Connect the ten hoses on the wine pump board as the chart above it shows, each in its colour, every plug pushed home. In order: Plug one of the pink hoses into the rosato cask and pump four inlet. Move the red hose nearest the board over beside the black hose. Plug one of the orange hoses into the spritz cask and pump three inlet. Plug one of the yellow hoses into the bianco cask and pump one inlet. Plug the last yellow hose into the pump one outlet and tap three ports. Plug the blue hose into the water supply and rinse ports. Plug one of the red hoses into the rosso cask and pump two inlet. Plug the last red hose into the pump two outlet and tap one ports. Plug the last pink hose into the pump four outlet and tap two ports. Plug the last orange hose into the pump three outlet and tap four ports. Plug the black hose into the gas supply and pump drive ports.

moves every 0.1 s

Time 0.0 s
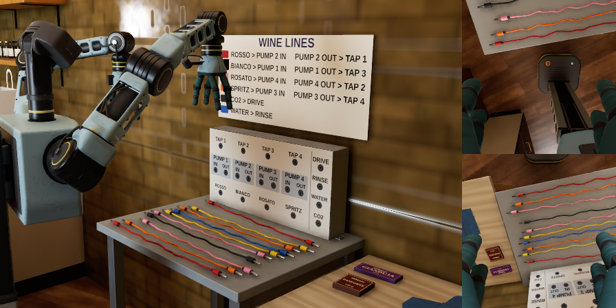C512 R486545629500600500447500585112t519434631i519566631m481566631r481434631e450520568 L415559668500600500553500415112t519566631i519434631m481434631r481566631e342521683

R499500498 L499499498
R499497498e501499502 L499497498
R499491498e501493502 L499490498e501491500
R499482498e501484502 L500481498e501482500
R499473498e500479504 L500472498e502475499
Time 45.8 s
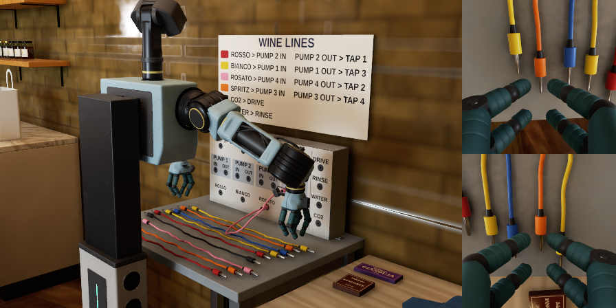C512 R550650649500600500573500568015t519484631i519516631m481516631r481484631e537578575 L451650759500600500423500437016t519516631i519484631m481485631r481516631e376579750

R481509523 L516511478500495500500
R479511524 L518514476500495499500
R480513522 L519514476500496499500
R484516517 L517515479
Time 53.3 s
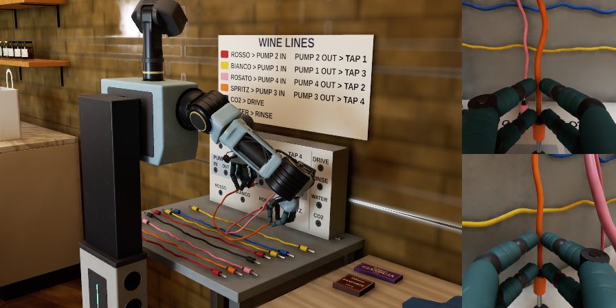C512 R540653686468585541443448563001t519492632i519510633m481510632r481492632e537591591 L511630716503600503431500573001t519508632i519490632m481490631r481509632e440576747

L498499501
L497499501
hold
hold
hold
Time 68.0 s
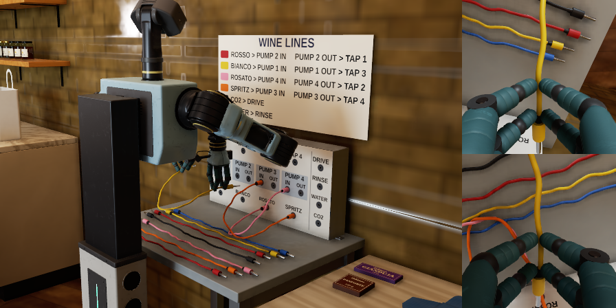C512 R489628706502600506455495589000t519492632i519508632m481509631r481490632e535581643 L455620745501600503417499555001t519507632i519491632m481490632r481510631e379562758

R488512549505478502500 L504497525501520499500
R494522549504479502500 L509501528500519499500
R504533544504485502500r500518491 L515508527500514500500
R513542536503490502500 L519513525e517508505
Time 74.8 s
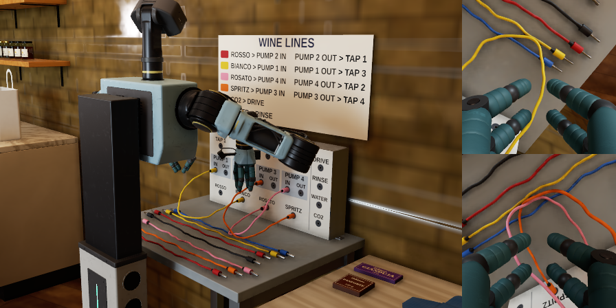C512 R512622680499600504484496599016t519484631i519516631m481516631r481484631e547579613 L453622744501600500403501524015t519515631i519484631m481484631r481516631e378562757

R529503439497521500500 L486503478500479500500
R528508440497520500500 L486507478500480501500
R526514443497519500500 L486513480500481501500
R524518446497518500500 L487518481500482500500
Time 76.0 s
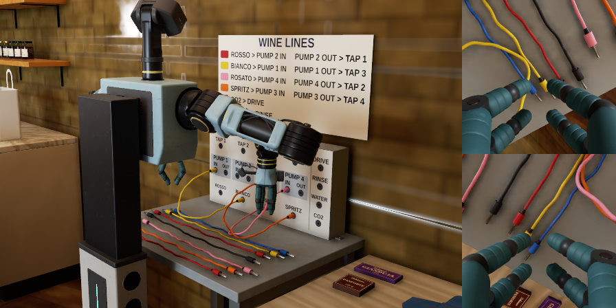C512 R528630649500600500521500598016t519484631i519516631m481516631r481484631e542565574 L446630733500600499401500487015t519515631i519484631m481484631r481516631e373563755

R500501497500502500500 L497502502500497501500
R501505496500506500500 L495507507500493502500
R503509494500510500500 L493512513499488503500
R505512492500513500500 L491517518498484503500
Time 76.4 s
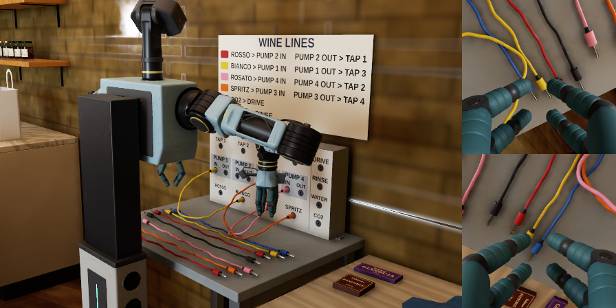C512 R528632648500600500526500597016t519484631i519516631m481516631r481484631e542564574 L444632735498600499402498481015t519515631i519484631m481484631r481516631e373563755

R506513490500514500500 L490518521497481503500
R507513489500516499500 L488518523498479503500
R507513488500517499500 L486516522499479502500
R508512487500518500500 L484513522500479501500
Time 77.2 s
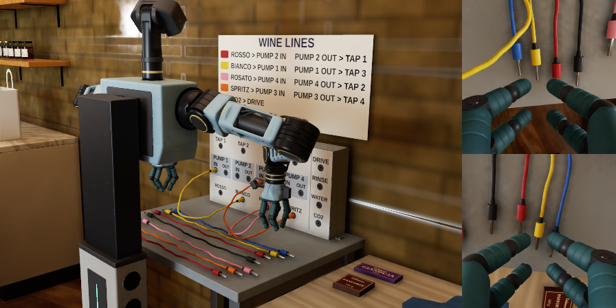C512 R534641640500600500564500577016t519484631i519516631m481516631r481484631e539561568 L435641749499600498422497438015t519515631i519484631m481484631r481516631e366557751

R510521486500520500500 L496517499504489498500
R509525487500517500500 L505523492
R507523490500513500500 L508522489
R503515494 L507515492
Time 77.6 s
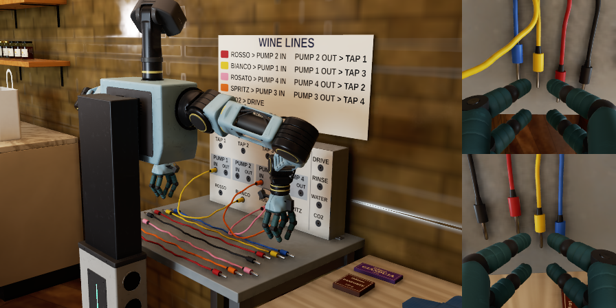C512 R537648636500600500577500563016t519484631i519516631m481516631r481484631e538561567 L436648747500600500427500432015t519515631i519484631m481484631r481516631e367560752

hold
hold
hold
hold
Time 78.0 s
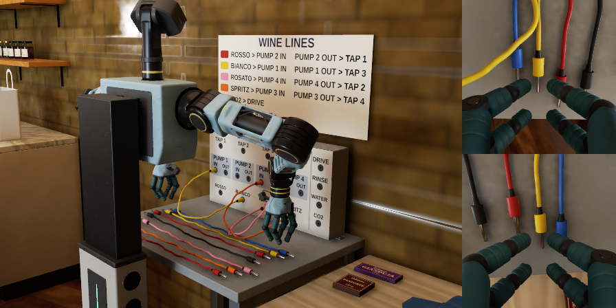C512 R537649636500600500578500562016t519484631i519516631m481516631r481484631e538561567 L437649746500600500427500432015t519515631i519484631m481484631r481516631e368561752

R500500500
hold
hold
hold
L499500500
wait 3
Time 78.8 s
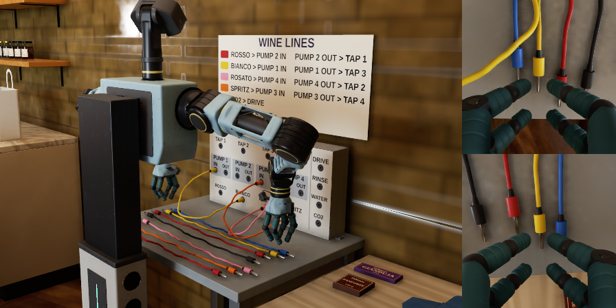C512 R537649636500600500578500562016t519484631i519516631m481516631r481484631e538561567 L437649746500600500427500432015t519515631i519484631m481484631r481516631e368562752

R496502504500499500500 L496507503t500504500i500496500m500496500r500504500
R493505508500498500500 L493515507
R490508512500497500500 L491525509t500504500
R488509514501497500500 L493529508
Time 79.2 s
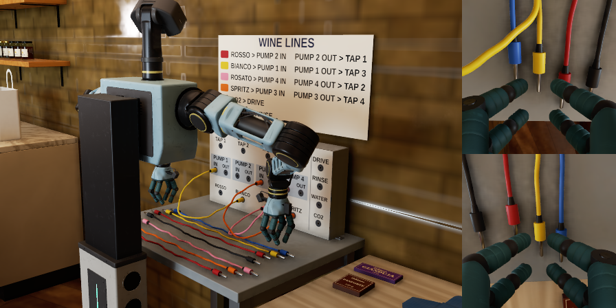C512 R536651638500600499577500564016t519484631i519516631m481516631r481484631e539564569 L435653748500600500427500432022t519519631i519481631m481481631r481519631e368562752

R487510515501496500500 L498528502
R486511515 L504523495e511513503
R487512514500497500500e504517515 L510514488
R488512513 L514507484
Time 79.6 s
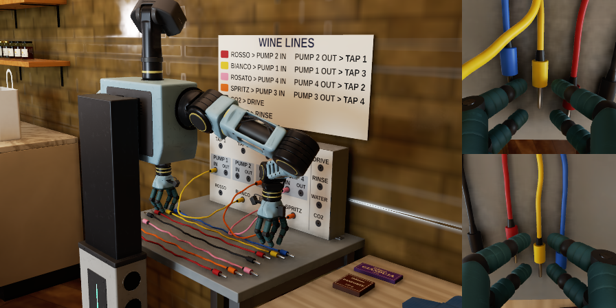C512 R531655644500600500575500567016t519484631i519516631m481516631r481484631e540570573 L436662747500600500427500432023t519520631i519480631m481480631r481520631e371567753

R489511512 L516502481
R490511510 L516500480
R492512506 L516499480
R495512504 L516500480
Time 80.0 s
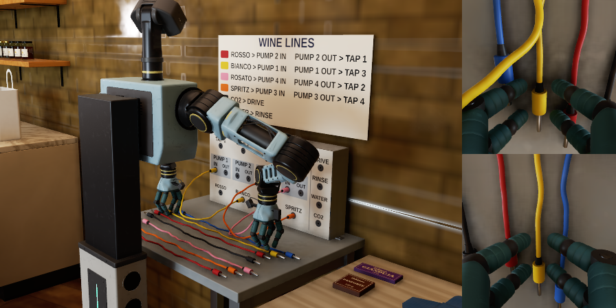C512 R528659647500600500574500567016t519484631i519516631m481516631r481484631e540575577 L442662741500600500427500432023t519520631i519480631m481480631r481520631e375571753

R497511502 L516500481
R498510501 L515501482t500496500i500504500m500504500r500496500
R498508500 L512501486t500496499i500506498m500505499r500495499
R499507499 L509502489t500493498i500512496m500511497r500489497
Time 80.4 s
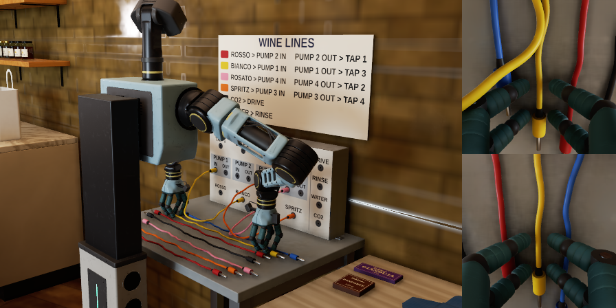C512 R528662648500600500574500567016t519484631i519516631m481516631r481484631e540577579 L447663736500600500427500432016t519517631i519484631m481484631r481516631e379576753

L505502493t500498500i500501500m500502500r500498500
Lt500497499i500504499m500504499r500497499
R499500500 Lt500502501i500496502m500497502r500503502
Rt500504500i500496500m500496500r500504500 Lt500497501i500502501m500502501r500498501
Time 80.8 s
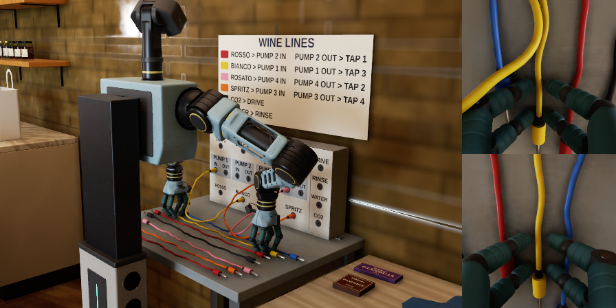C512 R528663648500600500574500567015t519485631i519516631m481516631r481484631e540577579 L448663735500600500427500432011t519514630i519487630m481487630r481514630e380577753

Lm500503501
Rt500504500i500496500m500496500r500504500 Lt500496500i500504500r500496500
Rt500504500i500496500m500496500r500504500 Lt500495500i500504500m500505500r500496500
Rt500504500i500496500m500496500r500504500 Lt500495500i500504500m500505500r500496500
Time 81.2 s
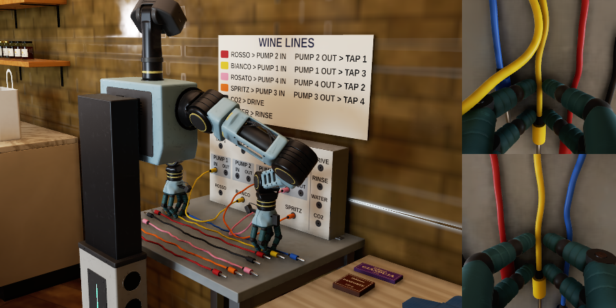C512 R528663648500600500574500567007t519489631i519512631m481512631r481488631e540577579 L448663735500600500427500432004t519510631i519490631m481490631r481511631e380577753

Rt500504500i500496500m500496500r500504500 Lt500495500i500504500m500499500r500501500
Rt500504500i500496500m500501500r500499500 Lt500494500i500505500m500499500
Rt500505500i500495500r500499500 Lt500494500i500506500
Rt500506500i500494500 Lt500495499i500502499
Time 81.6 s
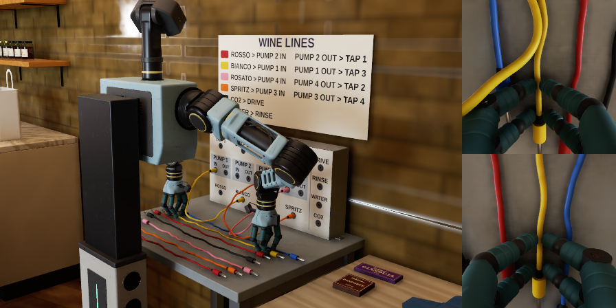C512 R528663648500600500574500567002t519492632i519510632m481512631r481488631e540577579 L448663735500600500426500432001t519508633i519490633m481489632r481512631e380577753

Rt500506500 Lt500493497i500509496m500509497r500492498
Rt500504498i500496498m500498499r500502499 Lt500489495i500516493m500515494r500486495
Rt500508496i500488495m500491497r500509497 Lt500486493i500521490m500519491r500482492
Rt500512494i500482491m500485494r500515494 Li500520490
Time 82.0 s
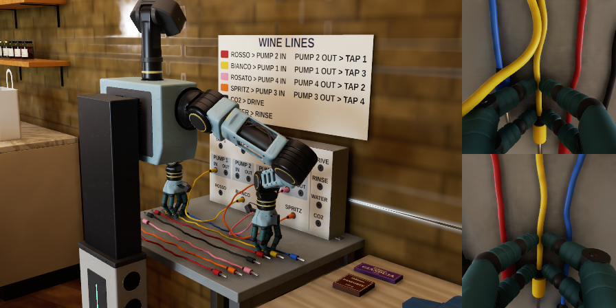C512 R528663648500600500574500567001t519492632i519510632m481510631r481490631e540577579 L448663735500600500426500432000t519507632i519491632m481491631r481510631e380577753

Rt500515493i500479490m500483493r500517493
hold
Rr500516492
hold
hold
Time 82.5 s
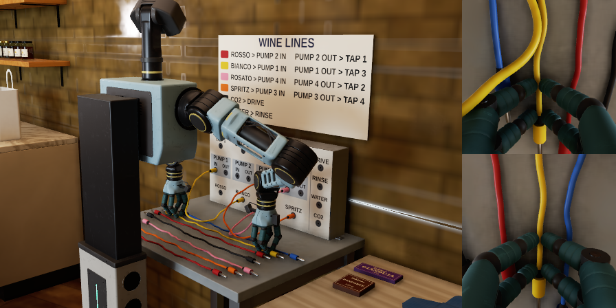C512 R528663648500600500574500567001t519493632i519510632m481509631r481491631e540577579 L448663735500600500426500432000t519507632i519491632m481491631r481510631e380577753

R500494500 L500494500
R499486499 L499486499
R496475497500500501500t500513494i500482492m500486494r500514494 L497475496500500501500t500488494i500517492m500515493r500486494
R490467492499500502500t500510496i500487494m500491496r500509496 L492467491499501501500t500491496i500512495m500511496r500490497
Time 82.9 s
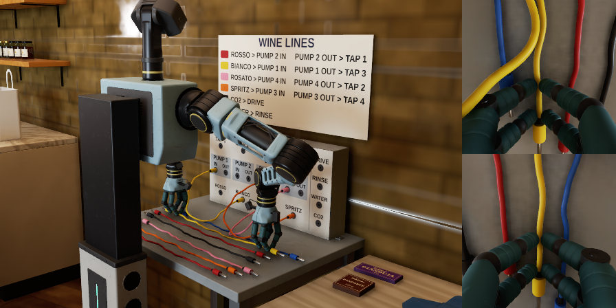C512 R528660648500600500574500567001t519493632i519510632m481509631r481491631e540576578 L448660735500600500427500432000t519507632i519491632m481491631r481510631e379575754

R481461484496499504500t500509496i500488495m500492497r500508497 L482461483497501503500t500492496m500510496r500491497
R473458480495497505500t500510496i500486494m500490496r500510496 L476458476496502504500t500490495i500513494m500512495r500490496
R470458487494491505500t500511495i500484493m500488495r500512495 L480458478496508505500t500489495i500515493m500513494r500488494
R473461500496485504500t500512494i500482492m500486494r500514494 L490461485497514504500t500488494i500517492m500515493r500486493
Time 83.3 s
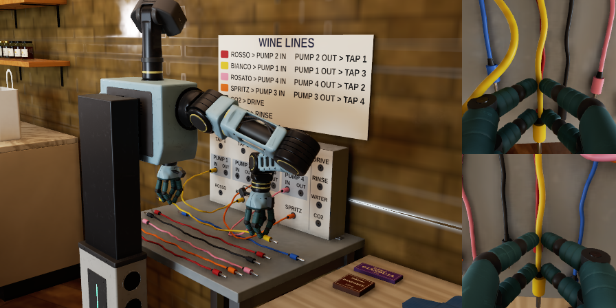C512 R520646643496600496572506569001t519493632i519510632m481510631r481491631e540569574 L442646728497600497425495434001t519507632i519491632m481491632r481510631e374569754

R481467515497480502500t500513494i500481491m500485493r500515493 L504467496499520502500t500487494i500518491m500516492r500485493
R489473525499477501500t500514493i500479490m500483492r500516492 L513473504500522500500t500486493i500520490m500518491r500483492
R494478530501477500500 L519478509500524499500
R495480531502477499500e510512534 L520481510501524499500
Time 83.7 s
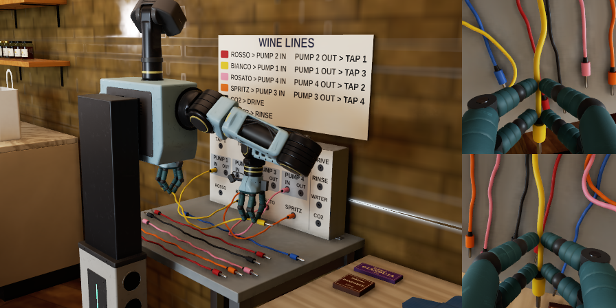C512 R516637648495600493556508582001t519493632i519510632m481509631r481491631e543573581 L443637728495600497413494451000t519507632i519491632m481491631r481510631e376567755

R495479531502477499500 L519482510501524498500
R494478531502476499500t500511495i500484493m500488495r500512495 L517483509501523498500
R494477530502476499500t500508496i500488495m500493497r500508497 L516484509501523498500
R493476530502477499500t500509496m500492497 L515485509501523498500
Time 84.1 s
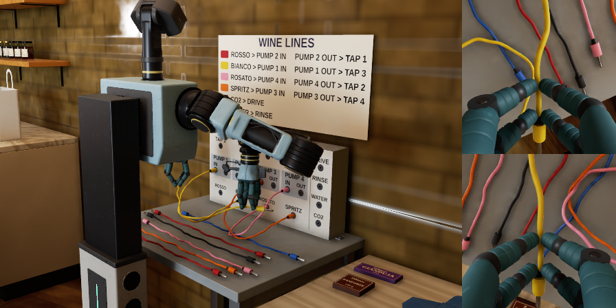C512 R514629659498600494529506596001t519493632i519510632m481510631r481491631e546576593 L450631732496600499402496479000t519507632i519491632m481491631r481510631e381568757

R493474530502477499500t500510496i500486494m500490496r500510496 L515486508501523498500e511497505
R492473530502477499500t500509496i500487495m500491496r500509496 L513486507501523499500e511496505
R491472530502476499500i500488496m500492497r500508497e506494540 L512488506501523499500
R490471530502476499500t500510496i500487494m500491496r500509496e508484541 L511489506501523499500
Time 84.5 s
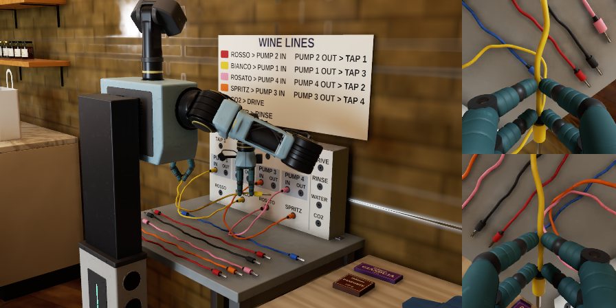C512 R512620670501600496503504600001t519493632i519510632m481510631r481491631e548577605 L455626735498600501400498506000t519507632i519491632m481491631r481510631e384567758

R490470529502477499500t500509496i500488495m500492497r500508497e509474540 L510490505501523499500
R490469529502477499500e508471539 L509490505501523499500
R490468529501477500500e506468537 L508490505501523499500
R491468529501477500500e503470535 L508490505501524499500
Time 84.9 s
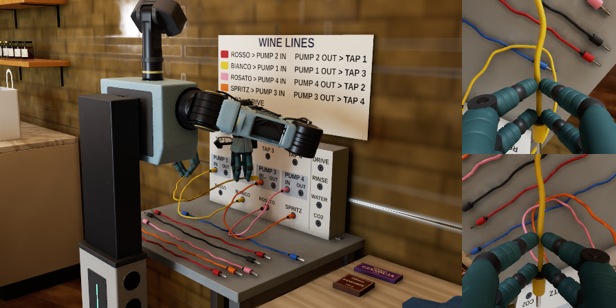C512 R509611680503600498476502597001t519492632i519510632m481510631r481491631e550568619 L459623737499600502405499532000t519507632i519491632m481491631r481510631e386566759

R491468529501477500500e499471535 L509490505500524499500
R492469529502477500500e497470532 L510491506500523499500
R493470530502476500500e496472529 L511492507501523499500
R496473532502477500500 L513494510501523499500
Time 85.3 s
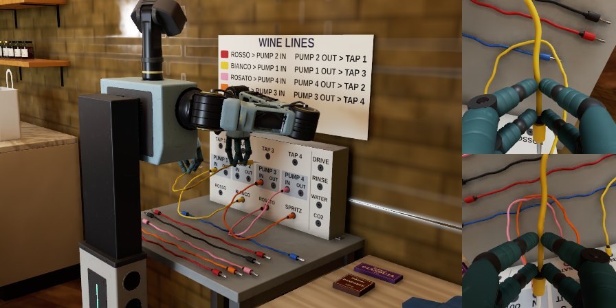C512 R506600690503600500451502587001t519492632i519510632m481510631r481491631e550558630 L462620739501600502417499556000t519507632i519491632m481491631r481510631e388565760

R503480536502478500500 L519500515501522499500
R511490540502481500500m500491496r500509496 L525508521500519499500
R521505539502487500500 L530518526500513499500
R527518534t500510496i500486494m500490496r500510496 L532524527
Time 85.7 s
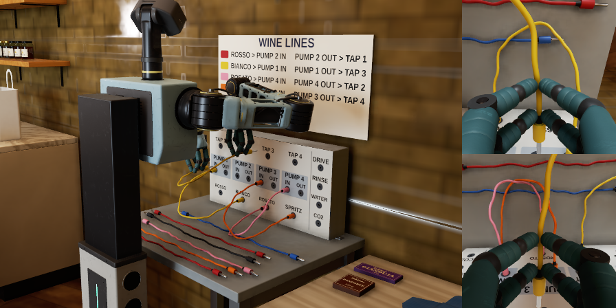C512 R509596703502600502433500574001t519492632i519510632m481510631r481491631e547554638 L469622746502600502432500573000t519507632i519491632m481491631r481510631e393567761

R526523525t500511495i500484493m500488495r500512495 L527524523
R521521517t500513494i500483492m500487494r500513494 L521520517
R513514508501500499500i500481491m500485493r500515493 L512513510
Rt500515493i500480490m500483492r500516492
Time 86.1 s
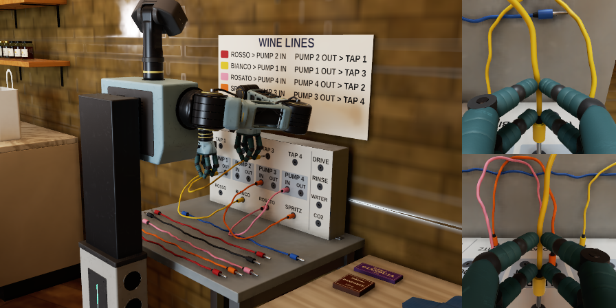C512 R516603711502600502431500573001t519493632i519509632m481510631r481491631e546557640 L477629753502600502434500575000t519507632i519491632m481491631r481510631e400570761

Rt500513494i500482491m500486493r500514493
R500500499t500510496i500487494m500491496r500509496 Lt500490495i500515493m500513494r500488494
Rt500509496i500489495m500492497r500508497 Lt500492497i500511496m500509497r500492497
hold
hold
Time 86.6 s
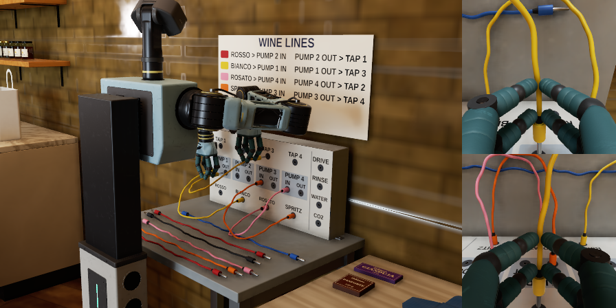C512 R517603711503600502431500573001t519493632i519510632m481510631r481491631e546557640 L478630753503600502433500575001t519507632i519491632m481491632r481510631e400570760

L499499498m500509496
hold
L499499497
L500499498
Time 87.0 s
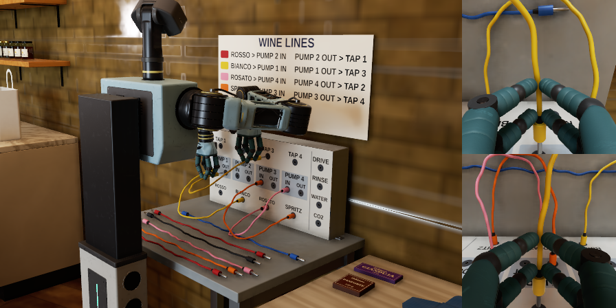C512 R517603711503600503431500573001t519493632i519510632m481510631r481491631e546557640 L477630753503600502433500575001t519507632i519491632m481491632r481510631e400570760

hold
hold
hold
R502499501501501499500 L503498501
R505499504 L507497503500500501500
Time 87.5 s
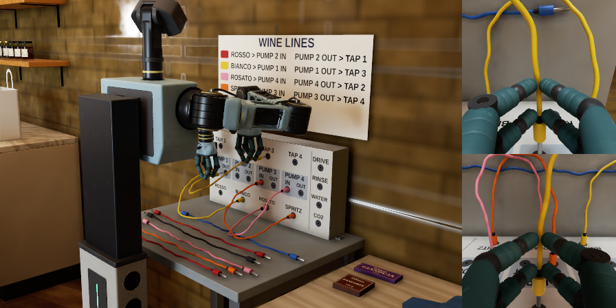C512 R517603711503600503431500573001t519493632i519510632m481510631r481491631e546557640 L478630753503600502433500575001t519507632i519491632m481491632r481510631e400570760

R507500506 L509499505
R508502506 L509501506
R508502506 L508501506
R507500505 L507499506
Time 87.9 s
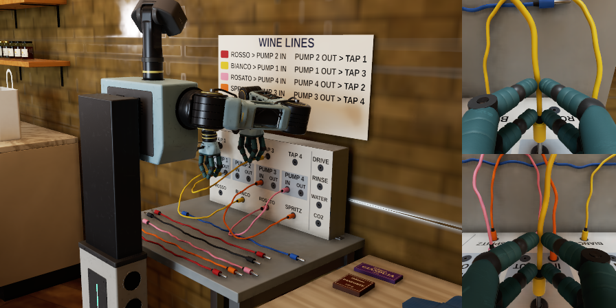C512 R519604713504600503432500573001t519493632i519510632m481510631r481491631e545557641 L481630755502600502433500575001t519507632i519491632m481491632r481510631e403571760

R505499503 L505498503
hold
L501499500
hold
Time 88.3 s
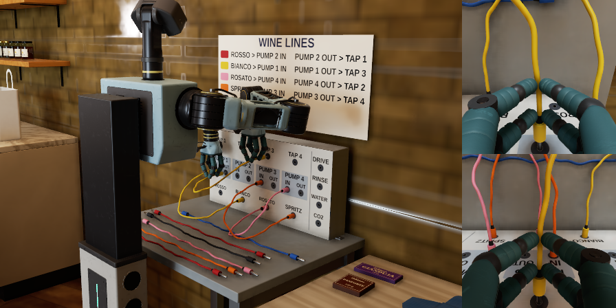C512 R520604714504600503432500573001t519493632i519510632m481510631r481491631e545557641 L482630756502600502433500575001t519507632i519491632m481491632r481510631e405571760

hold
hold
R505500504 L505500503t500491496i500512495m500510496r500490496
R509501508 L509501508t500490495i500514494m500512495r500489495
R514502511i500487495r500509496 L514502511t500489495i500515493m500513494r500487494
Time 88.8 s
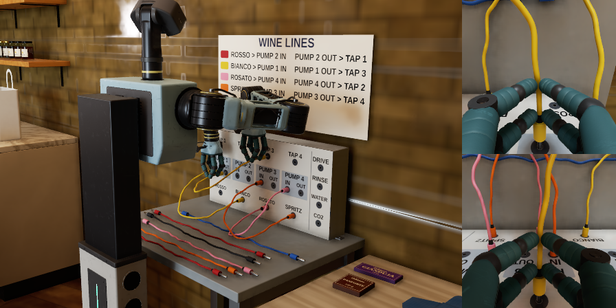C512 R521604715504600503432500573001t519493632i519510632m481510631r481491631e545557642 L482630757502600502433500575001t519507632i519491632m481491632r481510631e406571760

R517503513t499510496i500486494m500490496r500510496 L516502514t500488494i500517492m500515493r500486493
R517503514501500500500t499509496i500487495m500491496r500509496 L516503514t500487494i500518491m500516492r500484493
R517502514t499510496i500486494m500490496r500510496 L517501515t500486493i500520490m500518491r500482492
R517503514t500511495i500484493m500488495r500512495
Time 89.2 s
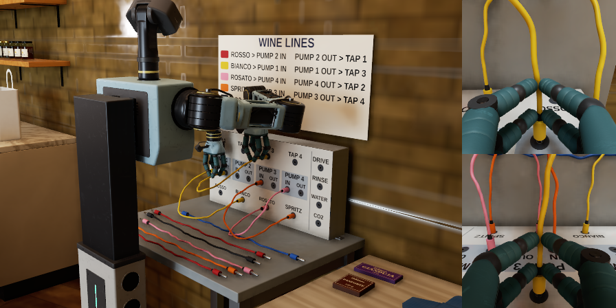C512 R523603717504600504432500573001t519493632i519510632m481510631r481491631e544557644 L485630760502600502433500575000t519507632i519491632m481491632r481510631e410572760

Rt500512494i500483492m500487494r500513494 L514503511
Rt500509496i500487494m500491496r500509496
Rt499510496i500486494m500490496r500510496
Rt499511495i500485493m500489495r500512495
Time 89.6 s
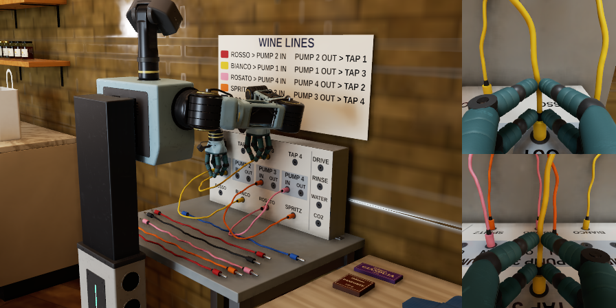C512 R525604719504600504432500573001t519493632i519510632m481509631r481490631e543557644 L486630761501600502433499575000t519507632i519491632m481491631r481510631e411572760

Ri500483492m500487494r500513494
Rt500513494i500482492m500486494r500514493
Ri500481491m500485493r500516493
R507503505t500511494i500483492m500487494r500514493 L507502506t500488494i500517492m500515493r500484493
R504502502t499504497i500492495m500494497r500506497 L504501503t500496496i500508495m500507496r500492496
R502500500t499495498i500502498m500503499r500497499 L501499500t500505498i500498498m500497499r500502499
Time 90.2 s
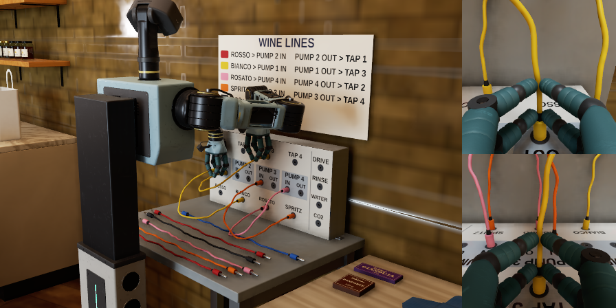C512 R525604718504600504432500573001t519492632i519510632m481510631r481490631e543557644 L486630760502600502433499575001t519508631i519491631m481491631r481511631e411572760

R499498497t500492499i500506499m500506500r500494500 L499497498t500508499i500494499m500493500r500505500
R494490493t500491500i500507500m500506501r500493501 L494489493t499508500i500492500m500493500r500506500
R486478486500500501500t500495501m500506501r500494501e504488496 L486478486500500501500t500505501i500494501m500493500r500505500
R477470474499501502500i500502500r500497500 L475469476499499501500m500497500e482487505
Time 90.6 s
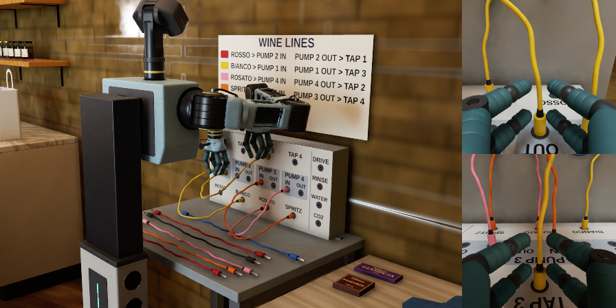C512 R524602718503600504432499573015t519484631i519515631m481515631r481484631e545556642 L486628760502600502433499574015t519516631i519485631m481485631r481516631e408571761

R470469462497503503500m500501500r500500499 L465465468499496501500r500501500e475484505
R474481452497509503500m500499500r500501500 L461473466498491502500m500501500r500499500
R484500446497515503500r500501500 L462486469498485502500
R496518443498520502500 L466499475498480502500
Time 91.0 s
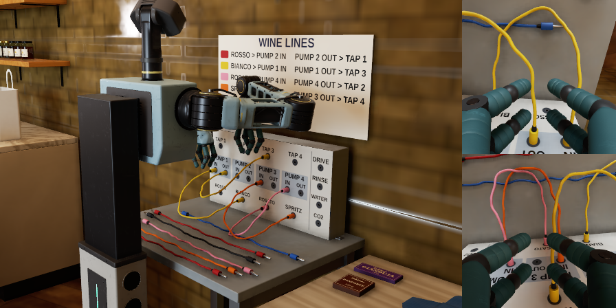C512 R516595702501600502440499580015t519484632i519516631m481516631r481484631e548553635 L472618749501600501425500567016t519516631i519484631m481484631r481516631e398566762

R503529442498523502500 L470506479499477501500
R507533443498524501500 L472508480499476501500
R508535444499525501500 L472507481499475501500
R509535445499524501500 L472506482499475501500
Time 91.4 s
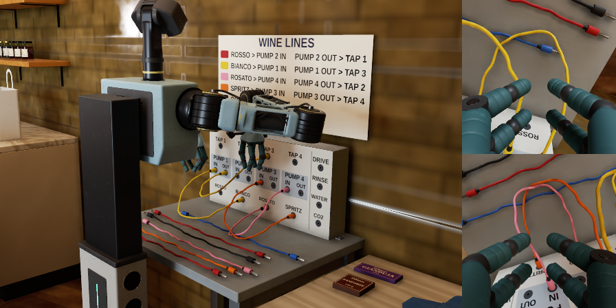C512 R518606684500600501464499593015t519484632i519516631m481516631r481484631e552559618 L463621743500600501410500544016t519516631i519484631m481484631r481516631e390566760

R510535447499524501500 L472504483499475500500
R512534448499524500500 L473503484500476500500
R513534449499524500500 L474503485500476500500
R513534449499524500500 L474507485500476501500
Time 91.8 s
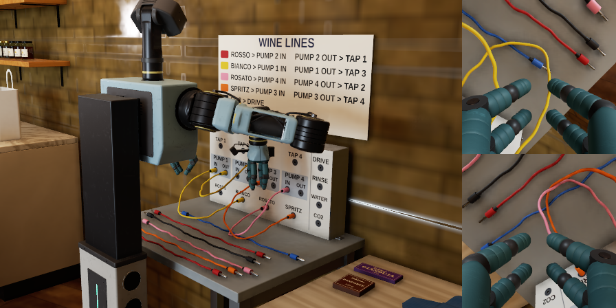C512 R522617667500600501491499600015t519484632i519516631m481516631r481484631e552562598 L455622738501600501402500517016t519516631i519484631m481484631r481516631e382564758

R513535449499524500500 L474513485499476501500
R512533452499523500500 L475519486499478500500
R510530457499520500500 L478522488500480500500
R507522467499515500500 L483519491500485500500
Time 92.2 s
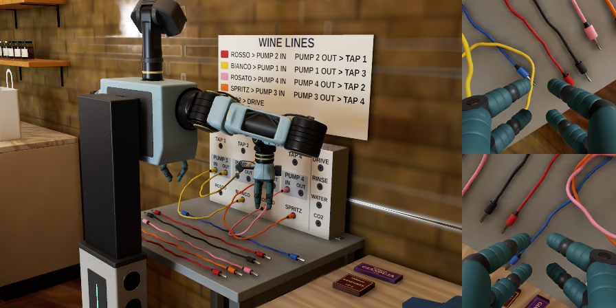C512 R526628652500600500516500599015t519484632i519516631m481516631r481484631e546561580 L447628733500600501400500492016t519516631i519484631m481484631r481516631e375563756

R504513480 L490512494
R501505491500504500500
L498502499500499500500
L499500500
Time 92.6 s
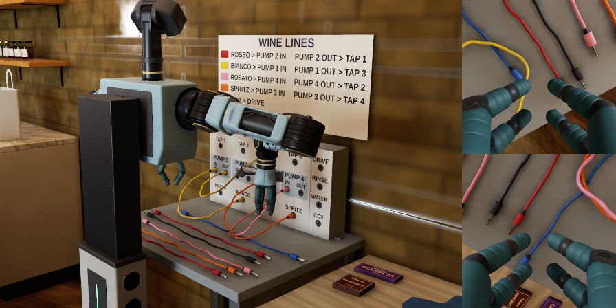C512 R527631649500600500522500598015t519484632i519516631m481516631r481484631e544560576 L445630732500600500401500487016t519516631i519484631m481484631r481516631e374563755

hold
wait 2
R499500500
hold
hold
